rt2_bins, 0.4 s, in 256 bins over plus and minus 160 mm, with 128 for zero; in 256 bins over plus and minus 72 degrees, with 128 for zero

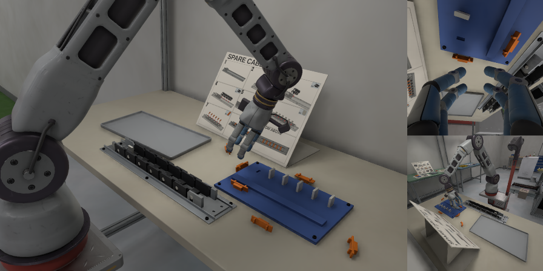R 810 -64 927, -9 35 -93, -96 -29 -1, 32, tips 18 -24 147, 18 24 147, -18 24 147, -18 -24 147. Base. Camera 154 -574 1341, 64 64 -42, 71 -70 3

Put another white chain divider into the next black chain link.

0 158 82 116 134 131 104 190 128 128 128 128 128 128 128 128 128 128 128 128 128 128 128
